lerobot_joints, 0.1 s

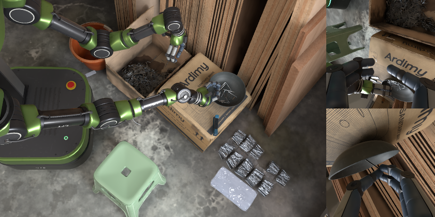R joints -22 46 38 -41 -34 -41, 858 94 334, 70 60 -39, -51 80 33, 0, tips 0 -4 144, 12 6 146, -12 4 145. L joints 5 33 90 -3 -104 -126, 655 207 396, -4 -49 -87, 57 70 -42, 24, tips 0 21 130, 12 -20 130, -12 -20 130. Torso joints 14. Camera 505 -527 1678, 6 36 -93, 100 -2 6
{"right_j1.pos": -22.0, "right_j2.pos": 45.7, "right_j3.pos": 38.2, "right_j4.pos": -41.2, "right_j5.pos": -33.9, "right_j6.pos": -40.5, "right_grip.pos": 0, "right_thumb_x.pos": 0.0, "right_thumb_y.pos": -3.8, "right_thumb_z.pos": 144.4, "right_index_x.pos": 11.5, "right_index_y.pos": 6.0, "right_index_z.pos": 146.2, "right_middle_x.pos": -11.5, "right_middle_y.pos": 3.5, "right_middle_z.pos": 145.3, "left_j1.pos": 4.8, "left_j2.pos": 33.4, "left_j3.pos": 90.4, "left_j4.pos": -2.7, "left_j5.pos": -103.7, "left_j6.pos": -126.4, "left_grip.pos": 19, "left_thumb_x.pos": 0.0, "left_thumb_y.pos": 21.3, "left_thumb_z.pos": 129.7, "left_index_x.pos": 11.5, "left_index_y.pos": -19.8, "left_index_z.pos": 130.3, "left_middle_x.pos": -11.5, "left_middle_y.pos": -20.0, "left_middle_z.pos": 130.3, "t1.pos": 13.5}

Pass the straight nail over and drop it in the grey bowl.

{"right_j1.pos": -22.0, "right_j2.pos": 48.9, "right_j3.pos": 29.9, "right_j4.pos": -46.8, "right_j5.pos": -30.5, "right_j6.pos": -33.9, "right_grip.pos": 0, "right_thumb_x.pos": 0.0, "right_thumb_y.pos": 3.8, "right_thumb_z.pos": 140.7, "right_index_x.pos": 11.5, "right_index_y.pos": -2.1, "right_index_z.pos": 142.9, "right_middle_x.pos": -11.5, "right_middle_y.pos": -1.2, "right_middle_z.pos": 143.3, "left_j1.pos": 4.9, "left_j2.pos": 33.4, "left_j3.pos": 90.4, "left_j4.pos": -2.7, "left_j5.pos": -103.7, "left_j6.pos": -126.4, "left_grip.pos": 19, "left_thumb_x.pos": 0.0, "left_thumb_y.pos": 21.9, "left_thumb_z.pos": 129.3, "left_index_x.pos": 11.5, "left_index_y.pos": -19.1, "left_index_z.pos": 130.3, "left_middle_x.pos": -11.5, "left_middle_y.pos": -19.9, "left_middle_z.pos": 130.3, "t1.pos": 13.5}
